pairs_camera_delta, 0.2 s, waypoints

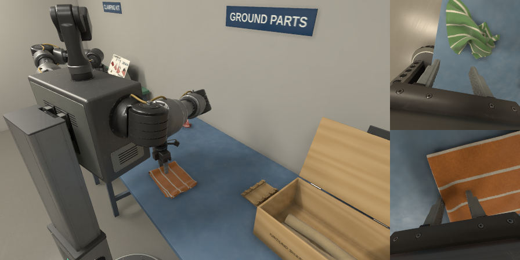R -164 203 1242, 5 89 45, 58 35 -74, 45. L -514 -131 1377, 1 87 49, 76 -33 56, 61. Base. Camera 803, -1 -87 -49

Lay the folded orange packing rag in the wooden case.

R: position x=+2 y=+3 z=-2 rotation rx=-0.4 ry=+0.0 rz=+0.0 grip=-6 | L: position x=+0 y=+0 z=+0 | base forward=+0 left=+0 turn_left=+0.0
